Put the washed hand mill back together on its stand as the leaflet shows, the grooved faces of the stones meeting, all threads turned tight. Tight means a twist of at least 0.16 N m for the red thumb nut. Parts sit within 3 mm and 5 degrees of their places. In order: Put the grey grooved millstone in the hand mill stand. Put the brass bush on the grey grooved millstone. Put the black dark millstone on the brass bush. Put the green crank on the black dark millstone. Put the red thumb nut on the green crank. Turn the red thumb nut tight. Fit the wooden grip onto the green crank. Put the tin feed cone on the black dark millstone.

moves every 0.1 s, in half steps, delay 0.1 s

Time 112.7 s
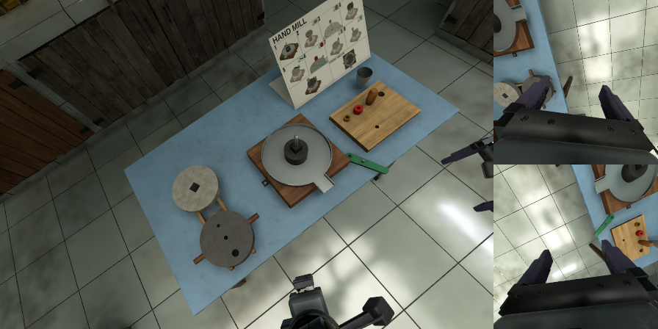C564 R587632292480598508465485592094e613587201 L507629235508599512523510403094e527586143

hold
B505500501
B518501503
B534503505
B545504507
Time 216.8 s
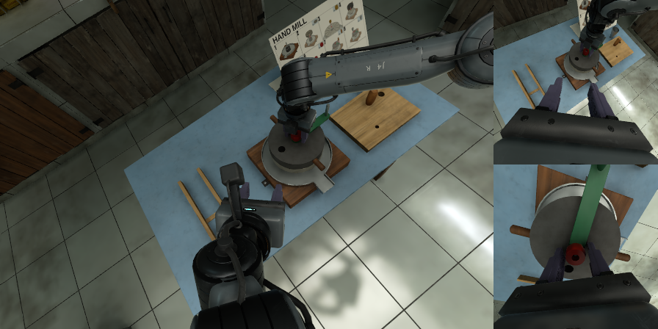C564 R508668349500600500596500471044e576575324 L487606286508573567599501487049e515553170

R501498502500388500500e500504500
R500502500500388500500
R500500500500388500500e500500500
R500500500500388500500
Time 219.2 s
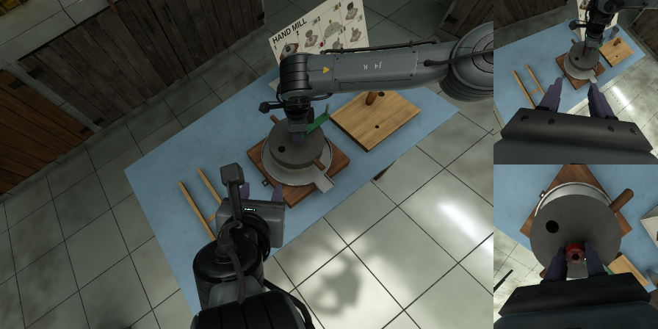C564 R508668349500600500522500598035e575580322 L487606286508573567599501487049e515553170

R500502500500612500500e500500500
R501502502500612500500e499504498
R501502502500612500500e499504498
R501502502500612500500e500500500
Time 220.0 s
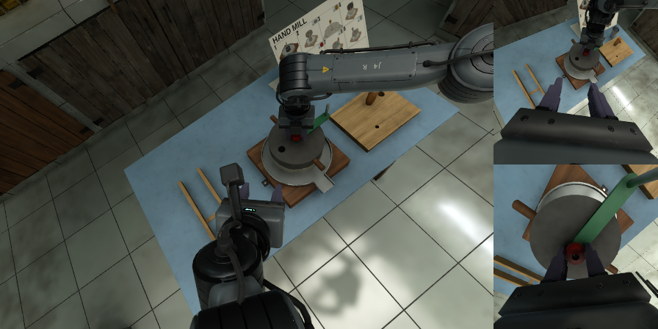C564 R508668349500600500594500467035e574580321 L487606286508573567599501487049e515553170

R501502502500612500500e501498502
R503502501500612500500e500502500
R503502501500612500500e500504500
R503502501500612500500e501502502
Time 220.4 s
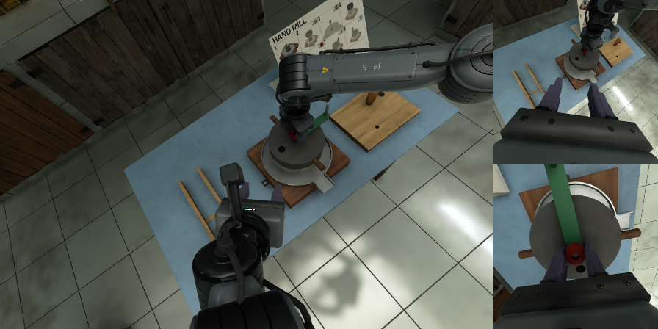C564 R508668349500600500537500407035e574580321 L487606286508573567599501487049e515553170

R503502501500612500500e501500504
R503502501500612500500e501500502
R503502501500612500500e501500502
R503502501500614500500e501500502
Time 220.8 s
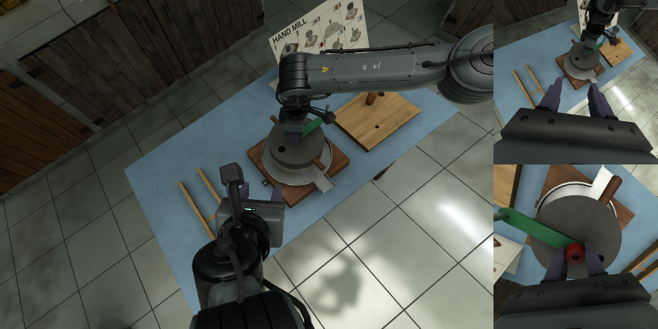C564 R508668349500600500456500410036e574580321 L487606286508573567599501487049e515553170

R503500501500606500500e499506498
R503500501502566499500e496506495
R501500502500526500500e497504497
R499500503500506500500e499500498
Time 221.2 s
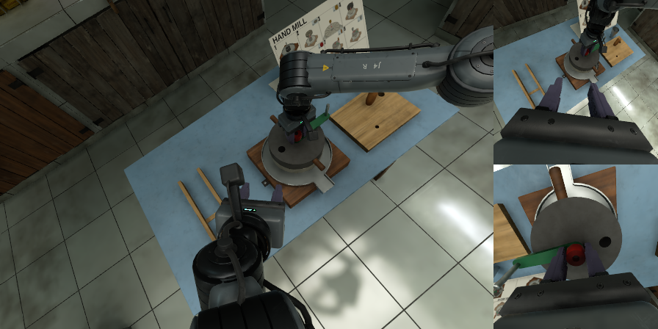C564 R508668349500600500413500451035e574581321 L487606286508573567599501487049e515553170

Re500498500
hold
hold
hold
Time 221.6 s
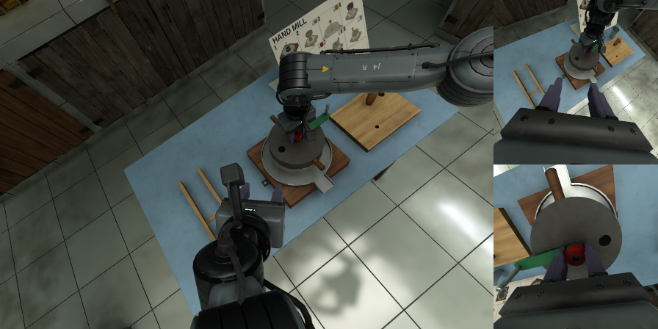C564 R508668349500600500412500452034e574581321 L487606286508573567599501487049e515553170

R501500502500520500500
R501500502500540500500
R501500502500548500500
R501500502500544500500
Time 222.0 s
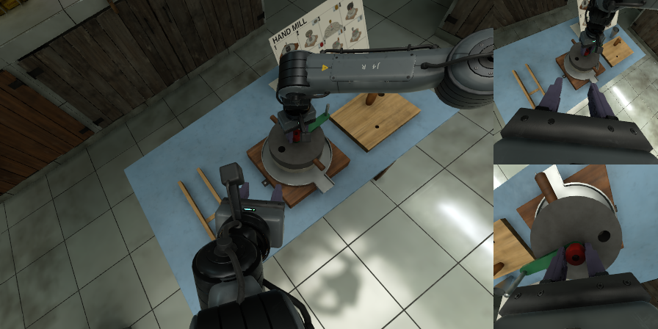C564 R508668349500600500404500473036e574582320 L487606286508573567599501487049e515553170

R501500502500528500500
hold
hold
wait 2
R503500501500502500517
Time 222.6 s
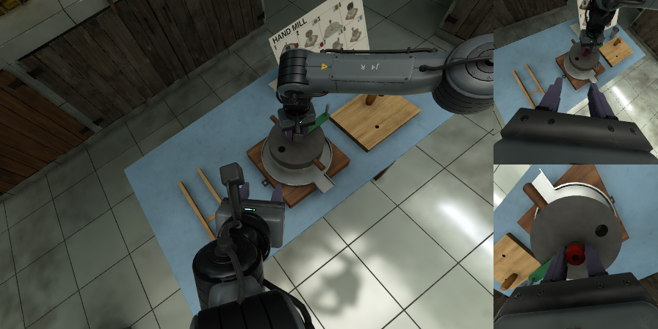C564 R508668349500600500401500485035e573583319 L487606286508573567599501487049e515553170

hold
hold
R500500500
hold
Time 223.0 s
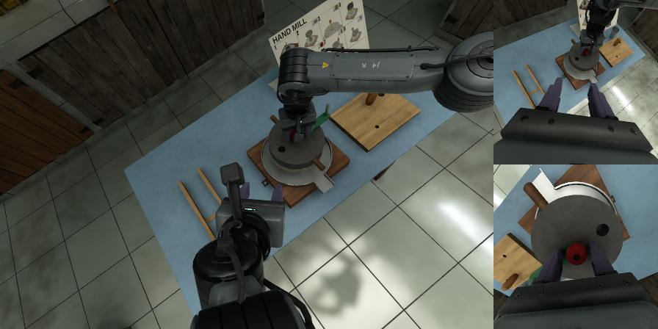C564 R508668349500600500401500486052e573583320 L487606286508573567599501487049e515553170

hold
R500490500
R500472500
R516460502499498498500
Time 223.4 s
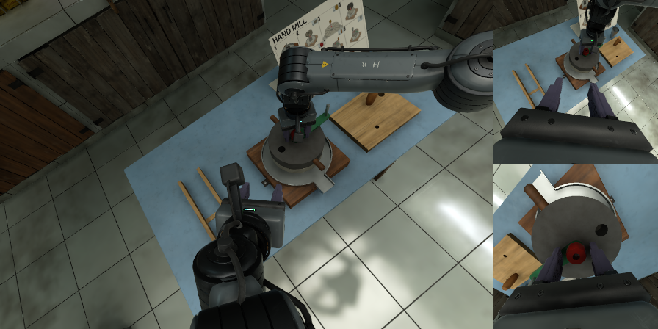C564 R508665349500600500401500486052e574581320 L487606286508573567599501487049e515553170

R540450503499494498500
R566456508496488501500
R585474509491478506500
R594496510489470511500
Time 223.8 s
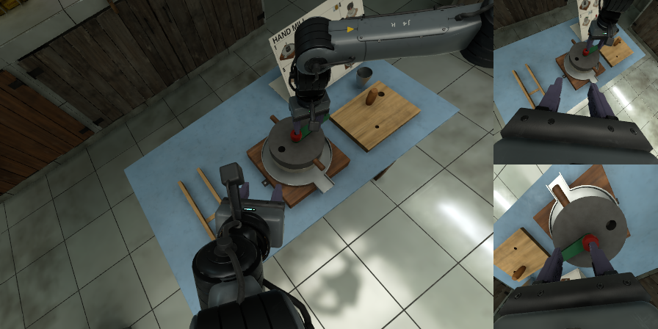C564 R521657350499600497403498476052e592576341 L487606286508573567599501487049e515553170

R595508511490468517500
R592516519494472524500
R587524530501478530500
R580532539511486532500
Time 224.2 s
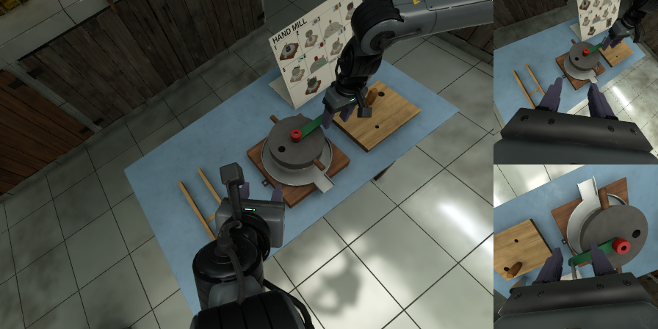C564 R541660355483598493412481457052e625579357 L487606286508573567599501487049e515553170

R573540548524498533500
R565544556536506531500
R566546562546510524500
R565546566555514519500
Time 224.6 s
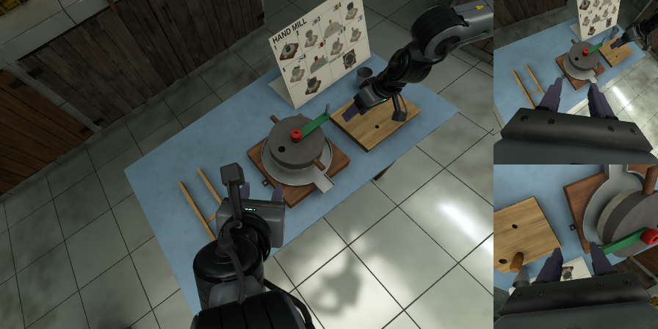C564 R556669367462591519416475452052e653582359 L487606286508573567599500487049e515553170

R565546566557516514500
R569546565557514507500
R571546564555512502500
R570544562547510498500
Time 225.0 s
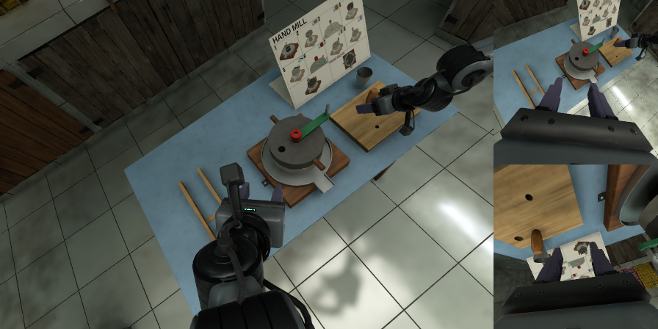C564 R571678381461572558412490453052e663585358 L487606286508573567599501487049e515553170

R569544559536508498500
R561540551525504498500
R547534537514502499500e494510500
R532528526
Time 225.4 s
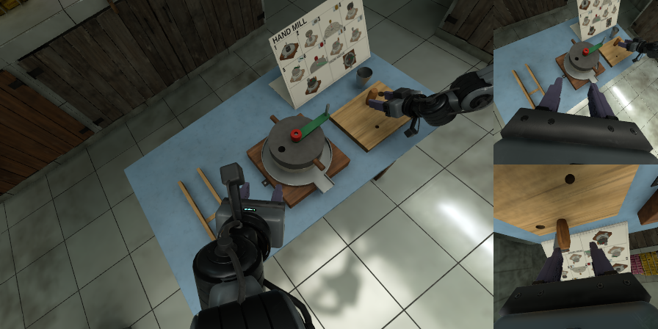C564 R584687391465560572410500456052e664587357 L487606286508573567599500487049e515553170

R520524518
R515520511
R507510506
hold
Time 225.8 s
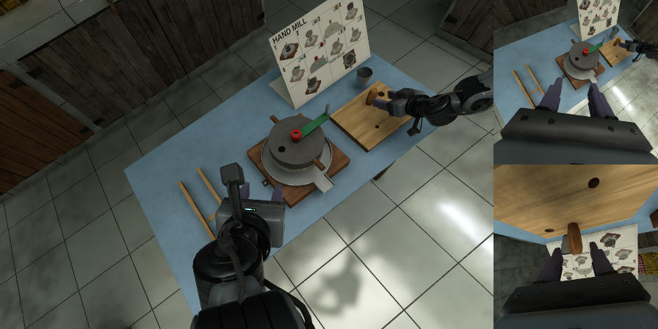C564 R587691394465559572410500456052e664588357 L487606286508573567599501487049e515553170

hold
hold
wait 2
R495508509
R490516519
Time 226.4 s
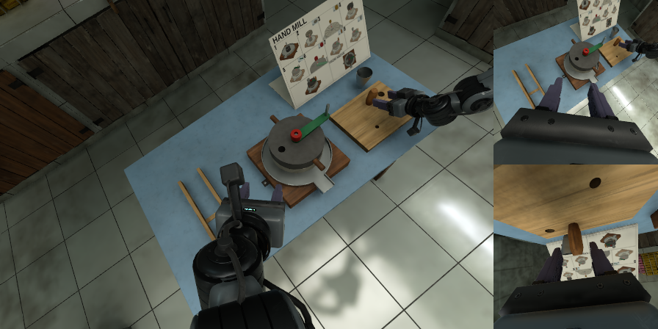C564 R587691394465559572410500456052e663588357 L487606286508573567599501487049e515553170

R487520527
R486522529502500499500
R487522527
R487520522
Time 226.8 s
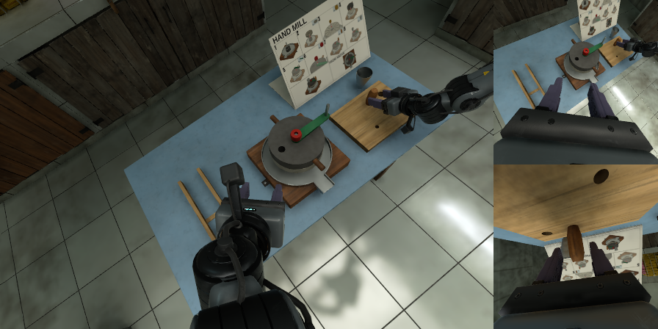C564 R584696400465559573410501456052e658592357 L487606286508573567599501487049e515553170

R489516522
R492514518
R496508510
hold
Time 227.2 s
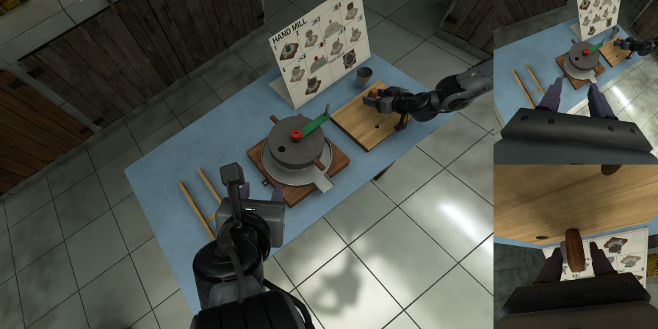C564 R582699404465559573410501456052e655594357 L487606286508573567599501487049e515553170

hold
R500500500500500500460
R500500500500500500460
R500500500500500500460
hold
R500500500500500500460
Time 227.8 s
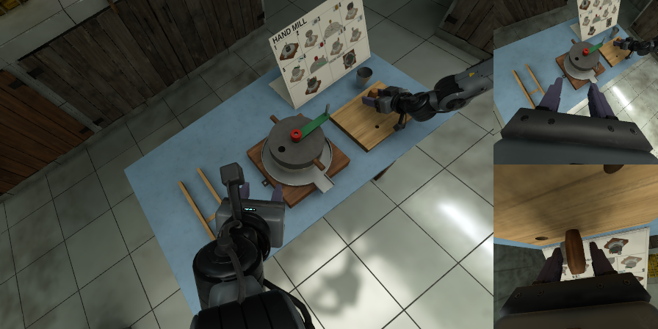C564 R582699404465559573410501456038e655594357 L487606286508573567599501487049e515553170

R500500500500500500469
hold
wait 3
R500482500
R497460499
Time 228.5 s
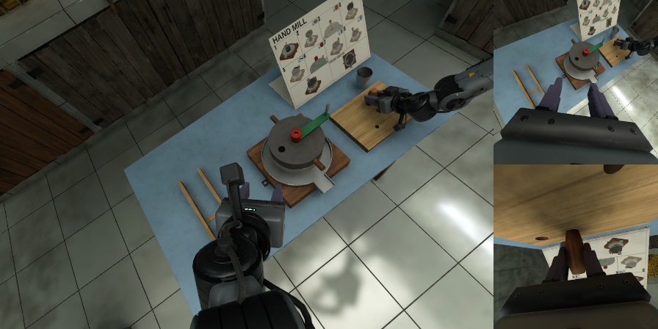C564 R582699404465559573410501456031e656593357 L487606286508573567599501487049e515553170

R488436492500498500500
R473422481500494500500
R455424468500488500500
R441430459500486500500
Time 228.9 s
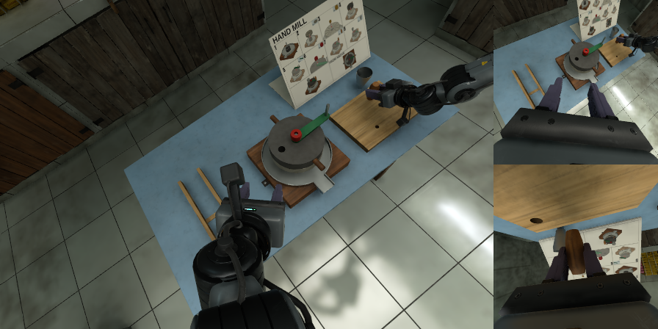C564 R578684401462559571412501453031e663587358 L487606286508573567599501487049e515553170

R436434454500484500500
R435434455500482500500
R435434455500480500500
R436436453500480500500
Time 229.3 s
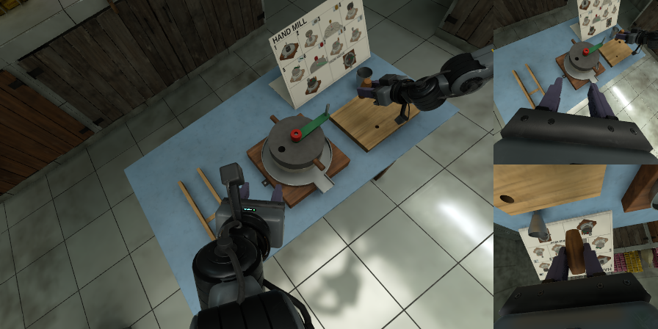C564 R564670391453559566419501442031e663584358 L487606286508573567599501487049e515553170

R435436451500480500500
R433436451498480501500e481486507
R434436453498482501500
R436434454500484500500
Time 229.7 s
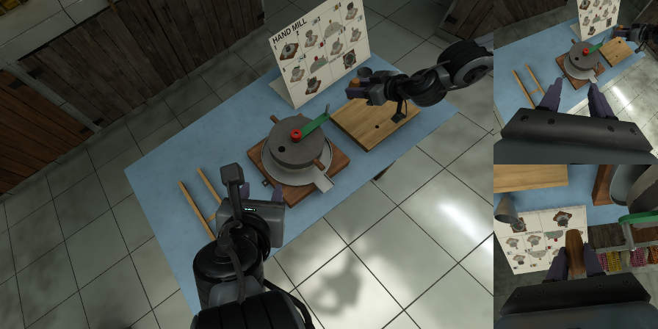C564 R550655381444559558428500430031e659581359 L487606286508573567599501487049e515553170

R438436454500486500500
R439440455500488500500
R448462463500492500500
R458486471
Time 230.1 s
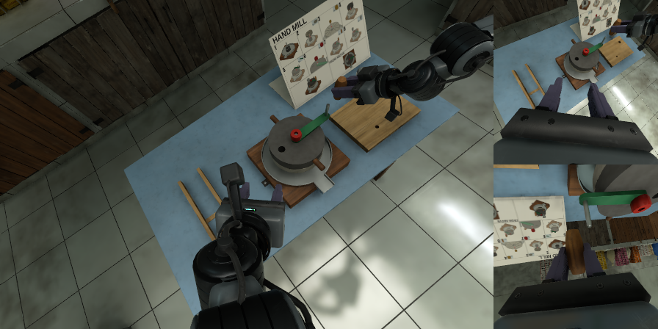C564 R536642371438559552436500423031e650580360 L487606286508573567599501487049e515553170

R476510484
R491522493
R499518498
hold
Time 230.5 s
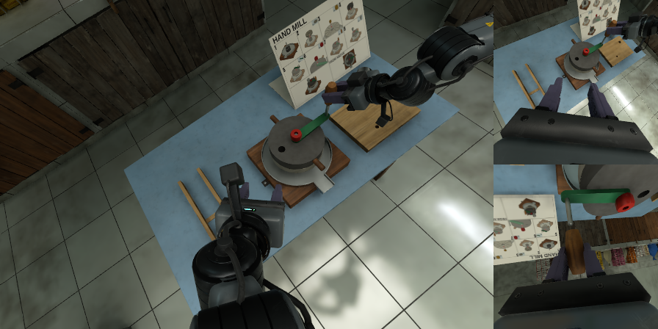C564 R532644368438559552436500423031e646582360 L487606286508573567599501487049e515553170

hold
hold
hold
R501504502
R501510504
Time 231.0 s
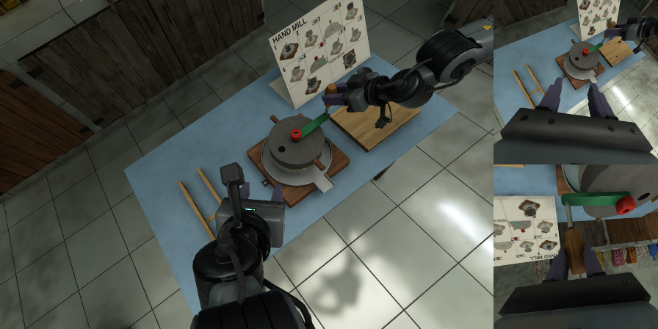C564 R532645368438559552436500423031e646582360 L487606286508573567599501487049e515553170

R501514504499500503500
R503518501
R502524499e497502499
R499528498e494502500
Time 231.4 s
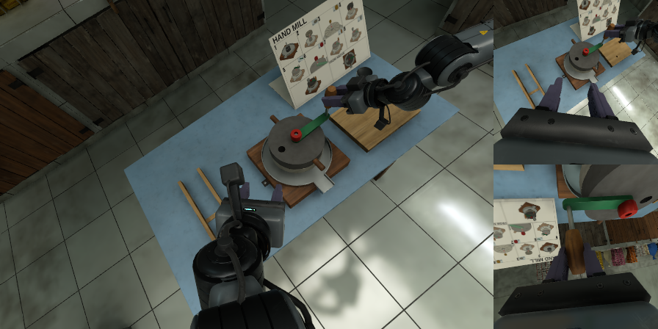C564 R532649368437558551436499423031e646583360 L487606286508573567599501487049e515553170

R499536498e494510500
R502546499e494512500
R504544499
R501534497
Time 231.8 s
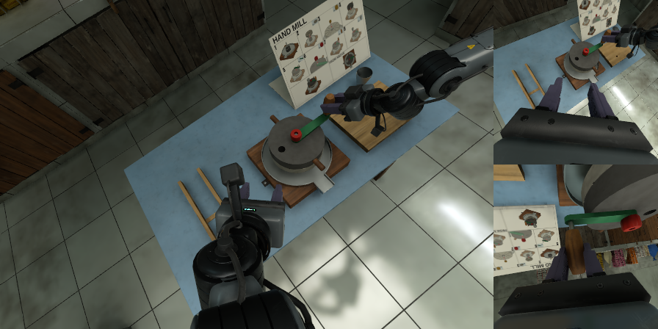C564 R532658368437558551436499423031e645585360 L487606286508573567599501487049e515553170

R502520499
R502506499
hold
hold
hold
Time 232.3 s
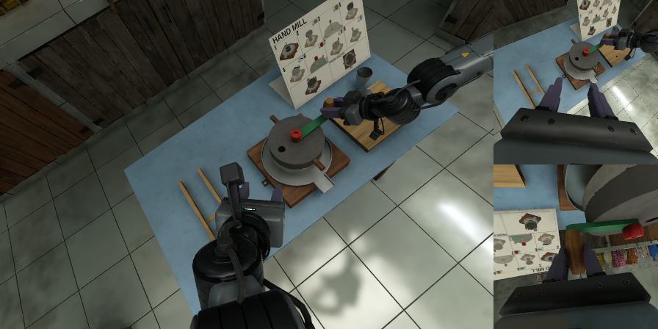C564 R532660368437558551436499423031e644586359 L487606286508573567599501487049e515553170

R500502500499500498524
hold
hold
hold
hold
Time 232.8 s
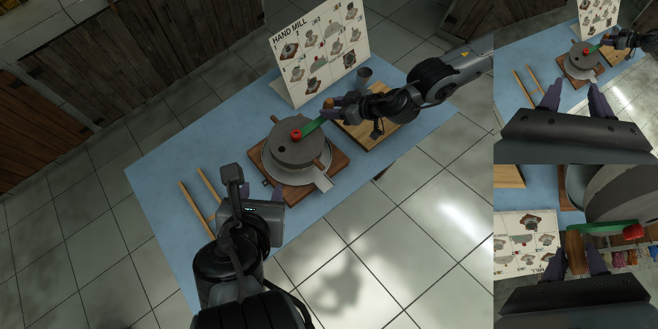C564 R533661368438559551436499423054e644586359 L487606286508573567599501487049e515553170

hold
R505490496500500500523
R514478488
R535466484
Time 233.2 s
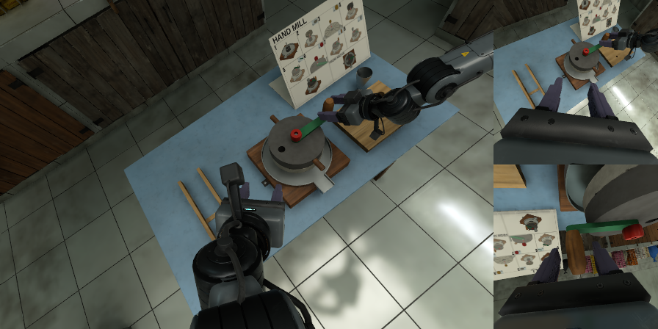C564 R533659367437559551436499423076e646585359 L487606286508573567599501487049e515553170

R559460487
R574478503500504500500
R581512526500510500500
R580538543500516500500
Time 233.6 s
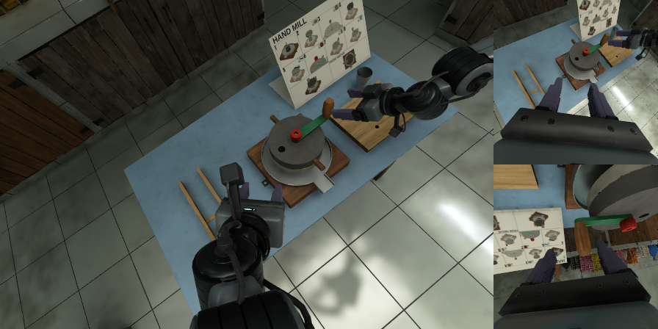C564 R547653366439559553435499424078e660582359 L487606286508573567599500487049e515553170

R577548553502520499500
R572550562502522499500
R567552566500522500500
R561550571500524500500
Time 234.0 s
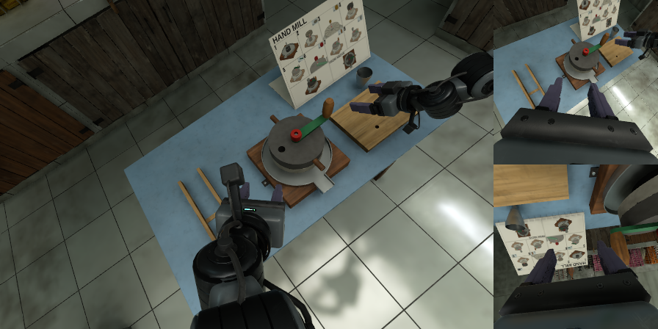C564 R563664378448559561424500435078e667582357 L487606286508573567599501487049e515553170

R555550577500524500500
R546548583500524500500
R541544585502522499500
R537542587502520499500
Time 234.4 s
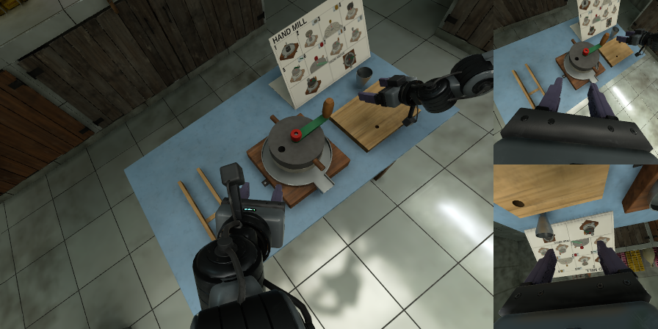C564 R575675396460559570413500450078e666584357 L487606286508573567599501487049e515553170

R534542585500518500500e470512506
R529538577500514500500
R521530563
R518528545
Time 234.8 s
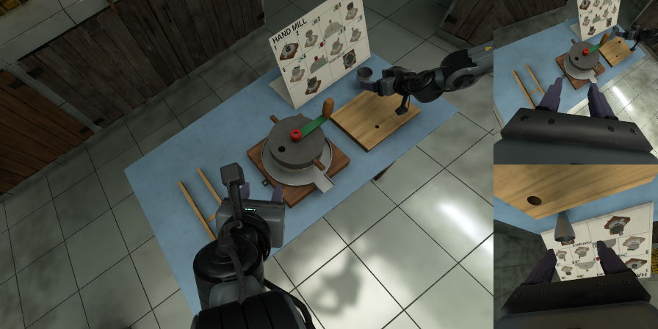C564 R581683414468558575408500460078e661587358 L487606286508573567599501487049e515553170

R512522530500502500500
R507516517
R503508507
hold
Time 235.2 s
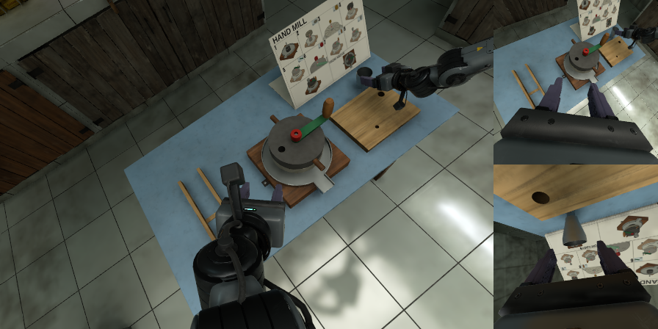C564 R584688420469558575408500461078e659589358 L487606286508573567599501487049e515553170

hold
hold
hold
R496508510
R489516522
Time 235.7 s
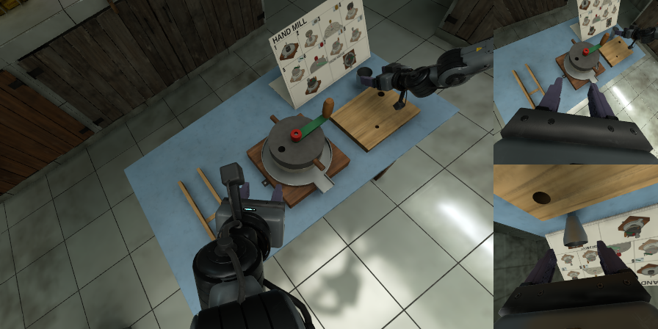C564 R584688420469558575408500461078e658589358 L487606286508573567599501487049e515553170

R487520527
R488522529
R488522529498498501500
R489520526
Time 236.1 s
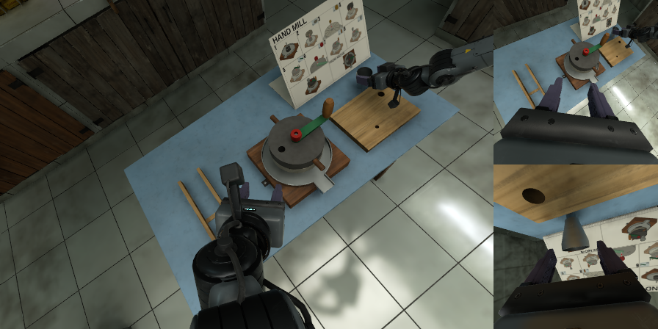C564 R581693426468559575408500461078e652593358 L487606286508573567599501487049e515553170

R492516523500500500500
R491514516
R495508509
hold
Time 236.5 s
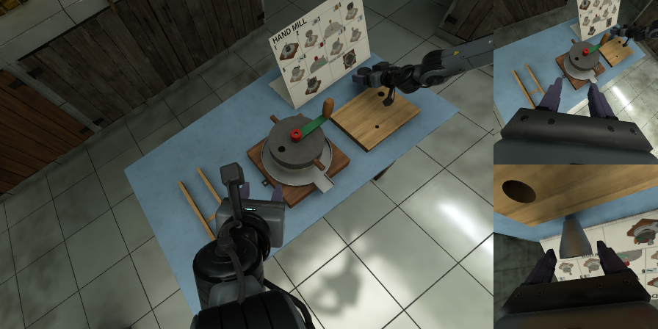C564 R579696430468559574408500460078e648596357 L487606286508573567599501487049e515553170

R501500502
R501500502500500500493
hold
hold
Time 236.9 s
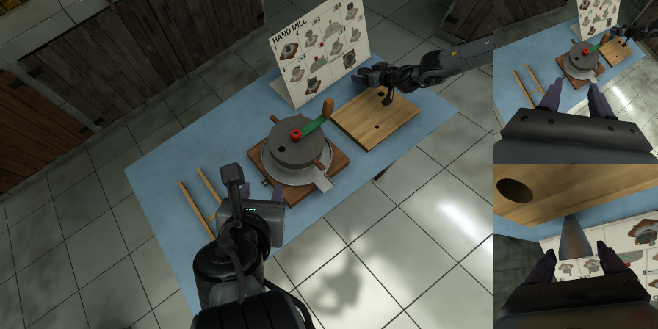C564 R579696431468559574408500460078e648596357 L487606286508573567599501487049e515553170

hold
hold
R500500500500500500493
hold
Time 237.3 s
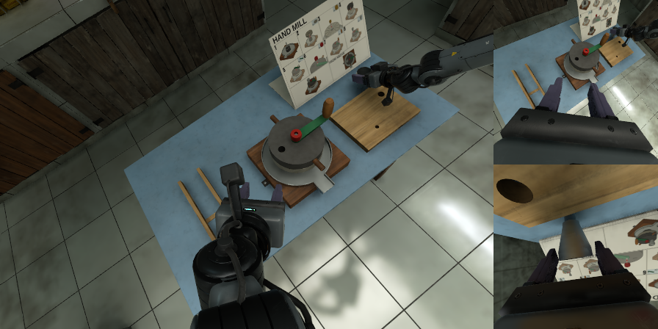C564 R579696431468559574408500460064e648596357 L487606286508573567599501487049e515553170

R500500500500500500493
hold
R500500500500500500493
hold
